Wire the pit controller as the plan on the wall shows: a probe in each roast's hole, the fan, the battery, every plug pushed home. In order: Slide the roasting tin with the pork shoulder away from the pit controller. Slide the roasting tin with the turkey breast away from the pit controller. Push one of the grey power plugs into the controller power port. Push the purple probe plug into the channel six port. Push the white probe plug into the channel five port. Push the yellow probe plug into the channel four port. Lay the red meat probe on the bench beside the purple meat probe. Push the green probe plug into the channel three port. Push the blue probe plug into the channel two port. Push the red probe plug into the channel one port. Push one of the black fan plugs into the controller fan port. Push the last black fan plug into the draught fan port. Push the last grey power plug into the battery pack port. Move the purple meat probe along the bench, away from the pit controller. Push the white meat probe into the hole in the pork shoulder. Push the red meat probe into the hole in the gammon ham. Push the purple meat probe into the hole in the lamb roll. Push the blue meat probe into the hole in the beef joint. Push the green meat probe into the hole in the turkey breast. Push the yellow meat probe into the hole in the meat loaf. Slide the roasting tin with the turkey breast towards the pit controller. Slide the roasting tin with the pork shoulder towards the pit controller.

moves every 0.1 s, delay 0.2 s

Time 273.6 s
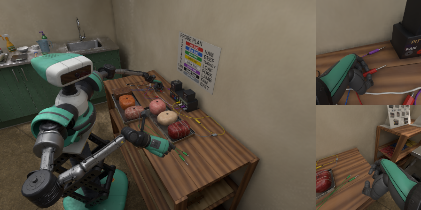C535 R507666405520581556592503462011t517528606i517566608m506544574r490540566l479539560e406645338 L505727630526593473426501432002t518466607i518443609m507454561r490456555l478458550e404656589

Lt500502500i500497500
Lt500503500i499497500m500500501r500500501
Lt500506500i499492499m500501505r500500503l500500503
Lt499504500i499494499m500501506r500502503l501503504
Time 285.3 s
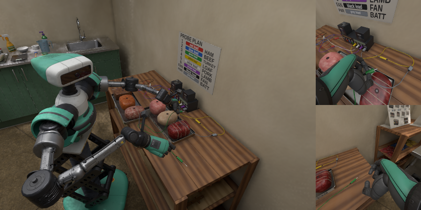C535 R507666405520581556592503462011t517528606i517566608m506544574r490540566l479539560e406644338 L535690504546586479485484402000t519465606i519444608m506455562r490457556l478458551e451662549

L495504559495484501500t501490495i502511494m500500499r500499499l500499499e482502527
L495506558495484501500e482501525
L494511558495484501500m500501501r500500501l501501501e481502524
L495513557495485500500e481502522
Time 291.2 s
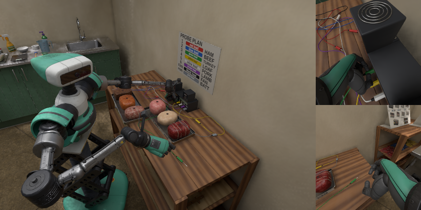C535 R507666405520581556592503462011t517528606i517566608m506544574r490540566l479539560e406644338 L536722579549586487541464416002t518465606i519443609m506454562r490456556l478458551e438668566

L495475502t500503500i500498499e495489510
L493464501t500506500i499493499m500501502r500501501l500501501
L494453500501502500500t500505501i499493500m500502506r500502505
L497447499501505499500i499495499m500502507r500501504l501502505
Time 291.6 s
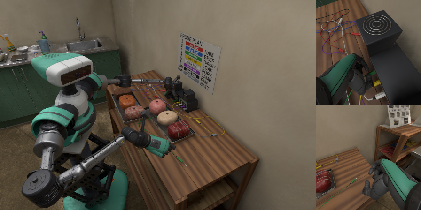C535 R507667405520581556592504462011t517528606i517566608m506544574r490540566l479539560e406645338 L534713580550586487541464416007t518469606i518440608m506455563r490457556l478459551e436665569

L499444500501509498500m500501507r500502506l501501504
L499444501500511498500m500500506r500500504l501502504
L499444501501512498500r500500502l501501503
L500444501501513498500m500500503r500500502e498479505
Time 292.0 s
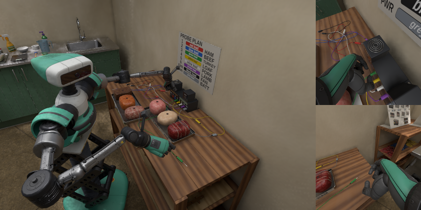C535 R507666405520581556592503462011t517528606i517566608m506544574r490540566l479539560e406645338 L533691580550585483531464412011t518472606i517435608m506457571r490459563l478461556e434659573

L500444500501513498500l500500502
L500443500501513497500
L500444500501513497500r500501501l500500501
L500444501501512497500l500499501
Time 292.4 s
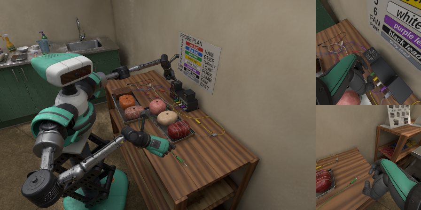C535 R507666405520581556592503462011t517528606i517566608m506544574r490540566l479539560e406644338 L533668579549584475513465407011t518472606i517434608m506457574r490459564l478461558e434651574

L500444501501512498500r500501501
L500444500501513498500
L500443500501513497500r500500501
L500444500502512497500e507471488
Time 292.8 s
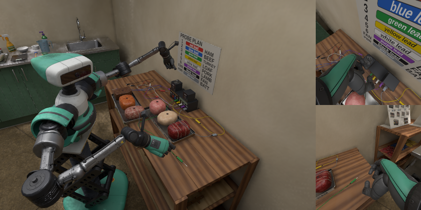C535 R507666405520581556592503462011t517528606i517566608m506544574r490540566l479539560e406644338 L533645580546583468496466406011t518472606i517434608m506457574r490460566l478461559e437642571

L500448500502512497500e506469488
L500458500502512497500
L500494501501512497500
L501532502501512497500
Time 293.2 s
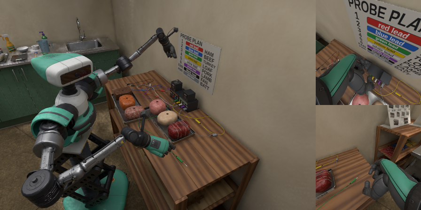C535 R507666405520581556592503462011t517528606i517566608m506544574r490540566l479539560e406644338 L533624579543582462478468408011t518472606i517434608m506457574r490460566l478461559e440630566

L501555503501512497500
L501558503501513497500
L500557502501513498500e474529522
L500556500500513498500
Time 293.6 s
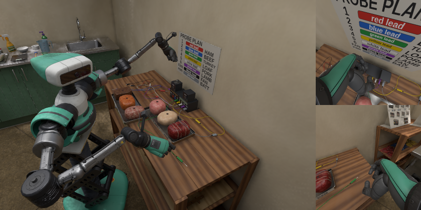C535 R507666405520581556592503462011t517528606i517566608m506544574r490540566l479539560e406644338 L534641580539581456461471412011t518472606i517434608m506457574r490460566l478461559e434642574

L500556500500512498500
L500554500500512497500
L500545501501510498500
L500533501501507498500
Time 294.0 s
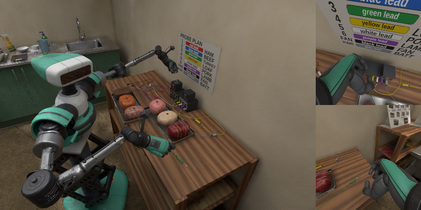C535 R507666405520581556592503462011t517528606i517566608m506544574r490540566l479539560e406644338 L534664579533581451445474421011t518472606i517434608m506457574r490460566l478461559e425651581

L500518501500504499500
hold
hold
hold
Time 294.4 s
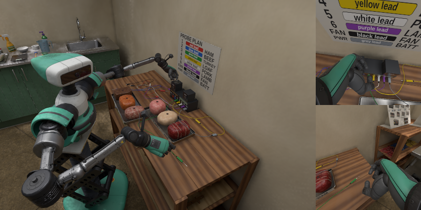C535 R507666405520581556592503462011t517528606i517566608m506544574r490540566l479539560e406644338 L533673580530580449439475425011t518472606i517434608m506457574r490460566l478461559e422654582

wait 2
B499502499
B497505499
B494508499
B492511499
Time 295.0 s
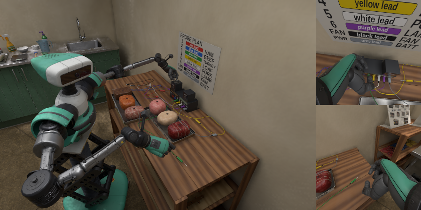C535 R507667405520581556592504461011t517528606i517566608m506544574r490540566l479539560e405644339 L533673580530580449439475425011t518472606i517434608m506457574r490460566l478461559e422654583

B490515498
B488519497
B485522496
B483524496
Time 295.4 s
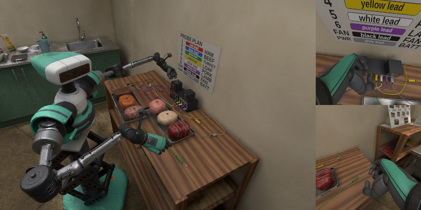C535 R503667410520581556592504461011t517528606i517566608m506544574r490540566l479539560e401644345 L530673585530580449439475425011t518472606i517434608m506457574r490460566l478461559e419654588

B481527496
B480531496
B478534495
B476536495
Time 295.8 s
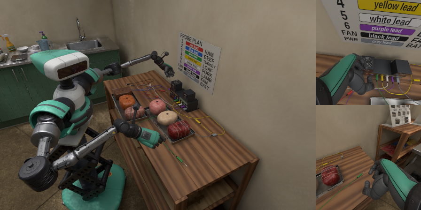C535 R495667420521580555592504460011t517528606i517566608m506544574r490540566l479539560e392644356 L525673594530580448438475426011t518472606i517434608m506457574r490460566l478461559e413654599

B474538495
B473540494
B472542494
B471544494
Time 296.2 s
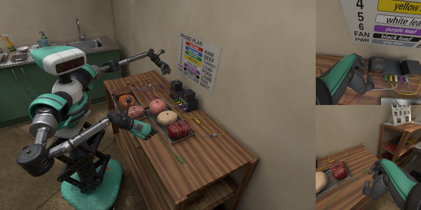C535 R485666434522581555591503459011t517528606i517566608m506544574r490540566l479539560e381644371 L517673608529580448437475426011t518472606i517434608m506457574r490460566l478461559e406654614

B469545494
B469546493
B468548493
B468549493
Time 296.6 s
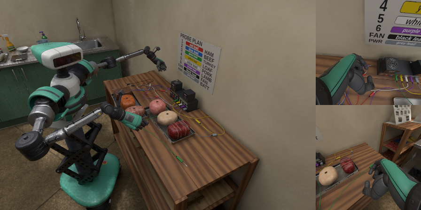C535 R473666451523581555590503457011t517528606i517566608m506544574r490540566l479539560e368644390 L508673624528580447436475428011t518472606i517434608m506457574r490460566l478461559e397654632

B467549493
B467548493
B467548493
B468548493
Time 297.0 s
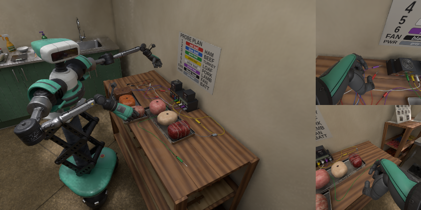C535 R460666470524581554589503455011t517528606i517566608m506544574r490540566l479539560e354644410 L499673642527580447434475429011t518472606i517434608m506457574r490460566l478461559e388654652

B468548493
B469547493
B469546494
B470545494
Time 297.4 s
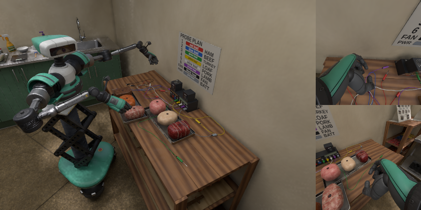C535 R448666488525581554588503453011t517528606i517566608m506544574r490540566l479539560e341644430 L490673660526580446433475430011t518472606i517434608m506457574r490460566l478461559e380654672

B471543494
B473541494
B474539494
B475537495
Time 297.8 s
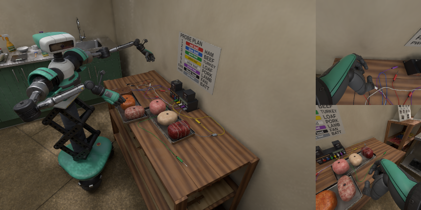C535 R438666505526581553588503452011t517528606i517566608m506544574r490540566l479539560e330644449 L483673676525580446432475431011t518472606i517434608m506457574r490460566l478461559e372654690

B477534495
B479531496
B481529496
B482526496
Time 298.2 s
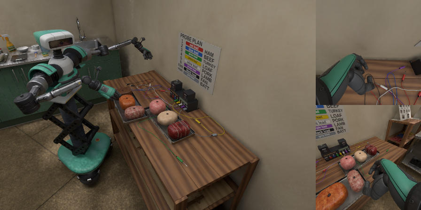C535 R429666519527581553587503451011t517528606i517566608m506544574r490540566l479539560e321644464 L477673689524580445431475432011t518472606i517434608m506457574r490460566l478461559e367654704

B484523496
B487520497
B489517498
B491513498
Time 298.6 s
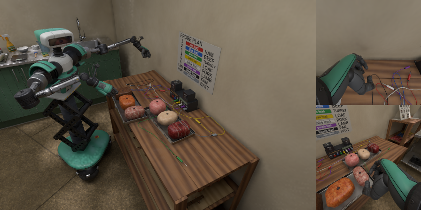C535 R424666528527581552586503450011t517528606i517566608m506544574r490540566l479539560e314644475 L473673698524580445430475433011t518472606i517434608m506457574r490460566l478461559e363654714

B493509499
B496506499
hold
hold
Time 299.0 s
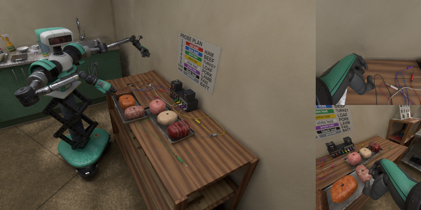C535 R421666532528581552586503449011t517528606i517566608m506544574r490540566l479539560e312644479 L471673702523580445430475433011t518472606i517434608m506457574r490460566l478461559e361654719

hold
L496502495500505499500
L490505490501510498500
L485508485501514497500
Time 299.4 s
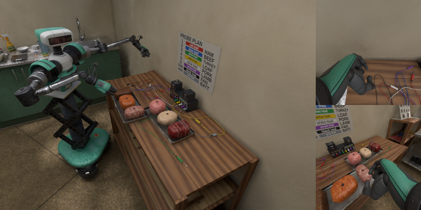C535 R421667532528581552586504449011t517528606i517566608m506544574r490540566l479539560e312644480 L471673701522580445428475435011t518472606i517434608m506457574r490460566l478461559e361654719

L482510482501517496500
L481511480501519496500
L481511479501520496500
L482511479501520496500
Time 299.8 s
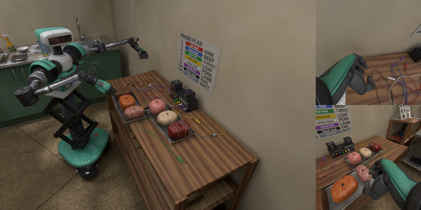C535 R421666532528581552586503449011t517528606i517566608m506544574r490540566l479539560e312644480 L464677694514580442414480452011t518472606i517434608m506457574r490460566l478461559e354655723

L481511480500520496500
L481510480500520496500
L481510479501520496500
L482510478501519496500
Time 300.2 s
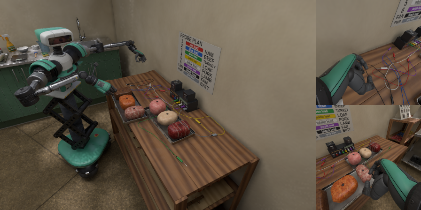C535 R421666532528581552586503449011t517528606i517566608m506544574r490540566l479539560e312644480 L456682685502581441404486478011t518472606i517434608m506457574r490460566l478461559e349654726

L482511479501519497500
L481511479501520497500
L481511479501520496500
L481511479500519496500
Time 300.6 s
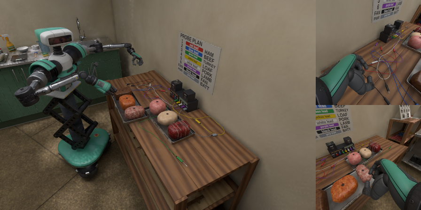C535 R421666532528581552586503449011t517528606i517566608m506544574r490540566l479539560e312644480 L448686677490582444401491505011t518472606i517434608m506457574r490460566l478461559e347655727

L481511479501519496500
L481510478501520496500
L481510478501520496500
L481510478501519496500
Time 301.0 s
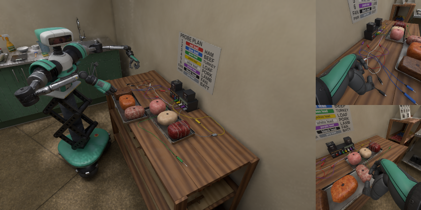C535 R421666532528581552586503449011t517528606i517566608m506544574r490540566l479539560e312644480 L440691668480584449405496531011t518472606i517434608m506457574r490460566l478461559e347656727

L481511478501519497500
L481511478501520497500e506506496
L481511478501520496500
L481510478501519496500
